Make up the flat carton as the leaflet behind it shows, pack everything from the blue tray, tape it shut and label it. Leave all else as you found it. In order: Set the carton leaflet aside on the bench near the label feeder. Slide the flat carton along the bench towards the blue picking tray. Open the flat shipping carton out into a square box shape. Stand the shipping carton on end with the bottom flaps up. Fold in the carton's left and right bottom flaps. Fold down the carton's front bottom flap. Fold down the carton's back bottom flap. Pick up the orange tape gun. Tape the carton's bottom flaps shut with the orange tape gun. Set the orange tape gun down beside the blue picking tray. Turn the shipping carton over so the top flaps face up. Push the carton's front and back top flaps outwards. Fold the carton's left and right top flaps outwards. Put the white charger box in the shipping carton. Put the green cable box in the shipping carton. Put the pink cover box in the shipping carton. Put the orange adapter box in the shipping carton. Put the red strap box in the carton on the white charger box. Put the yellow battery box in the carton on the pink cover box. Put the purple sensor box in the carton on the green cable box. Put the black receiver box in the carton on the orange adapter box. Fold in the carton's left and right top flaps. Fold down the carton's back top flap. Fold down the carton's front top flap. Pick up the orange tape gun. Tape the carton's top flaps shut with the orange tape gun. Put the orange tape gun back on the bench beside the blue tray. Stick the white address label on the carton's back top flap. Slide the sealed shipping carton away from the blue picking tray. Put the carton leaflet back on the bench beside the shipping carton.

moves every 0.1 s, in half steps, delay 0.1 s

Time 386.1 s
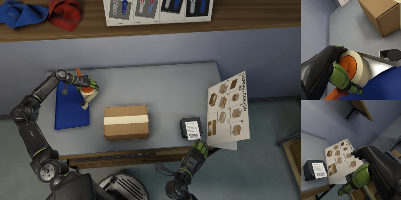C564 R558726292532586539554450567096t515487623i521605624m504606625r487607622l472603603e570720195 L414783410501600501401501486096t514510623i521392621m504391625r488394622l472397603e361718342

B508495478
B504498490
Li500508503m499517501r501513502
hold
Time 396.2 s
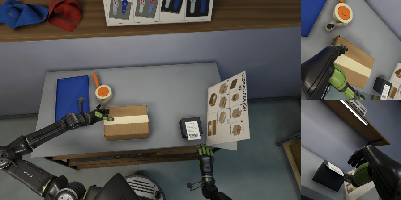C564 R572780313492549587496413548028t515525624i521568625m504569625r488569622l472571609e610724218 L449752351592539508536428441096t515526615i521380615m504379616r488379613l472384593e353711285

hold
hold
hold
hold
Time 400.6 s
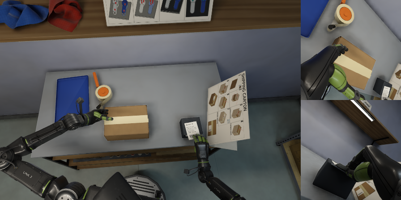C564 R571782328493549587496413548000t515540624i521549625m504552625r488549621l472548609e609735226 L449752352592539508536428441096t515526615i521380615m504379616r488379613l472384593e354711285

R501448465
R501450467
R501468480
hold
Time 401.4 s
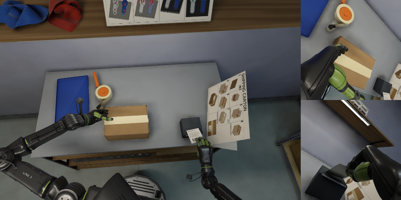C564 R572771323494549587496413549000t515540624i521549625m504552625r488549621l472548609e610724219 L449752352592539508536428441096t515526615i521380615m504379616r488379613l472384593e354711286

R536420537490524489500
R550428555486536486500
R549438558480538485500
R540448551474534486500
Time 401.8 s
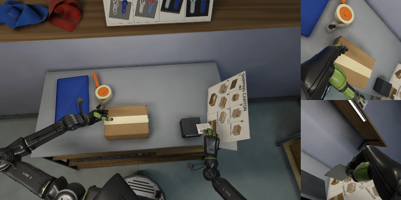C564 R583756333518558580501419558000t515540624i521549625m504552625r488549621l472548609e611721219 L449752351592539508536428441096t515526615i521380615m504379616r488379613l472384593e354711286

R531454546470528488500
R518462542466524491500
R505470538460518491500
R487480534453510495500e496514585
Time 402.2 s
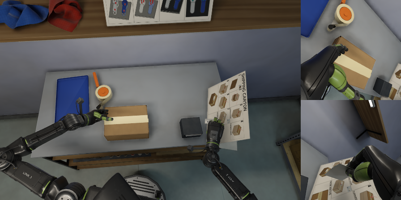C564 R588748342535573558507436576000t515540624i521549625m504552625r488549621l472548609e611726230 L449752352592539508536428441096t515526615i521380615m504379616r488379613l472384593e354711286

R468486531447502499500
R447486524446492502500
R428488518446482506500
R413488514453472511500
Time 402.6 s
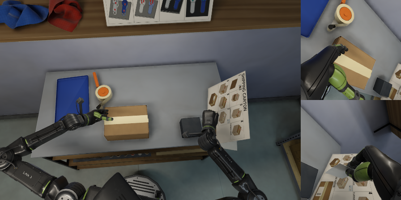C564 R577746347533591527503471596000t515540624i521549625m504553625r488549621l472548609e608726251 L449752352592539508536428441096t515526615i521380615m504379616r488379613l472384593e354711285

R403488512458466514500
R396490507464462517500
R390490506471458520500
R389492504475454524500
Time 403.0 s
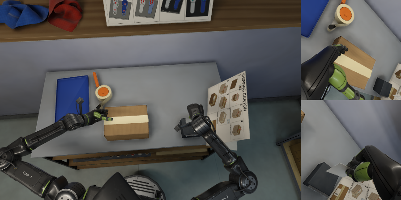C564 R551745349514599506472499596000t515540624i521549625m504553625r488549621l472548609e600724268 L448752352592539508536428441096t515526615i521380615m504379616r488379613l472384593e353711285

R387492502481452525500
R389492500488452526500e466506547
R391494499492454529500
R393494497498454531500
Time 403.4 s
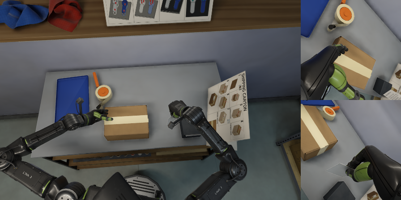C564 R528743349496600498443499582000t515540624i521549625m504553625r488549621l472548609e593726280 L448752352592539508536428441096t515526615i521380615m504379616r488379613l472384593e353711285

R394494495503454532500
R400494494507454533500
R404496493509456535500t502511496i499497498m501496498
R410498493513460536500
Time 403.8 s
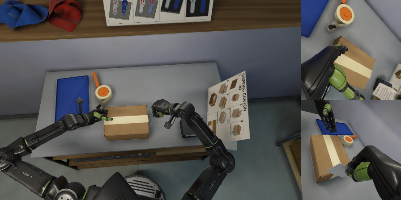C564 R502742348470595497419476554000t515540624i521549625m504552625r488549621l472548609e584734287 L448752352592539508536428441096t515526615i521380615m504379616r488379613l472384593e353711285

R414498492518462538500
R420504491520464540500
R426512490520466542500
R434522489522470541500
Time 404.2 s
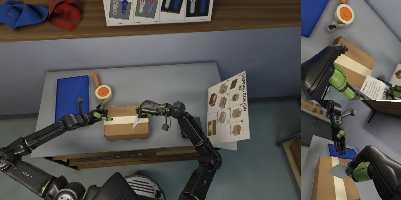C564 R484744347443582498420446526000t515540624i520550625m504552625r488549621l472548609e573748290 L448752352592538508536428441096t515526615i521380615m504379616r488379613l472384593e353711285

R438532489524472543500
R442540490527474545500
R444542490527476545500
R462528491518484530500
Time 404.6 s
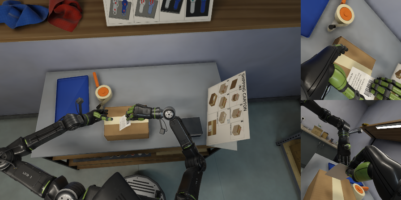C564 R472750345422563499437422503000t515540624i520550625m504552625r488549621l472548609e558766287 L448752352592539508536428441096t515526615i521380615m504379616r488379613l472384593e353711285

hold
R502498498
R504498497500500500500
hold
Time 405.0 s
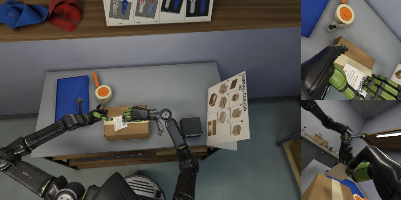C564 R470752345419559499441419499000t515540624i520550625m504552625r488549621l472548609e555768286 L448752352592538508536428441096t515526615i521380615m504379616r488379613l472384593e354711285

R507516495
R515538492500498500500e508508487
R521546491e508512483
R521540495
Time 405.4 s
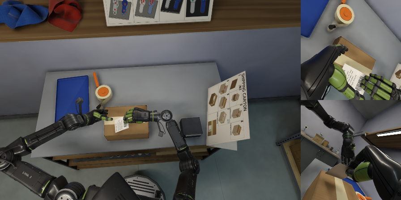C564 R472758344419559498441419499000t515540624i520550625m504552625r488549621l472548609e556770284 L448752352592538508536428441096t515526615i521380615m504379616r488379613l472384593e354711285

R520534497
R518530497
R518528497
R518528499
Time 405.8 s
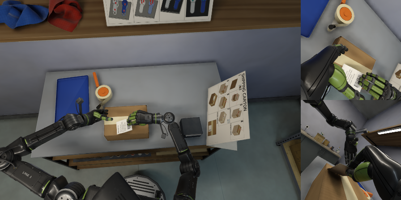C564 R476767344419559498441419499000t515540624i520550625m504552625r488549621l472548609e557773281 L448752352592538508536428441096t515526615i521380615m504379616r488379613l472384593e353711285

R518528499
R518528499
R518530499t503511496
R518528499
